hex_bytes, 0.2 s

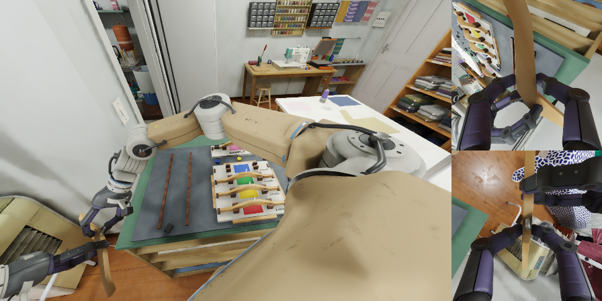R -368 468 158, -47 70 -54, -48 -72 -51, 5, tips 0 -11 145, 0 10 146. L -339 472 115, 47 71 53, -72 65 -22, 23, tips 0 19 145, 0 -20 146. Base. Head -48 43. Camera 651, 0 68 73, 100 0 0

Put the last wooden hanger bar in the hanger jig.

800800800800800800FFF800800800800800800800800800800800800EF1800894854800726893800800800800800
